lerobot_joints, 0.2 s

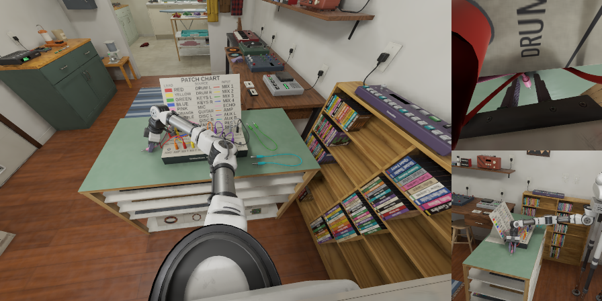R joints 12 73 -75 64 92 -77 127, 829 317 776, -9 49 -87, -98 -18 0, 30. Torso joints 568. Base. Camera 248 -10 1357, 66 -8 -75, -12 -99 0
{"j1.pos": 12.1, "j2.pos": 73.0, "j3.pos": -75.4, "j4.pos": 63.8, "j5.pos": 91.9, "j6.pos": -76.8, "j7.pos": 126.7, "grip.pos": 27, "t1.pos": 567.8, "forward.pos": 0.0, "left.pos": 0.0, "turn_left.pos": 0.0}

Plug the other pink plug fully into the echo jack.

{"j1.pos": 12.1, "j2.pos": 73.0, "j3.pos": -75.4, "j4.pos": 63.8, "j5.pos": 91.9, "j6.pos": -76.8, "j7.pos": 126.7, "grip.pos": 0, "t1.pos": 567.8, "forward.pos": 0.0, "left.pos": 0.0, "turn_left.pos": 0.0}
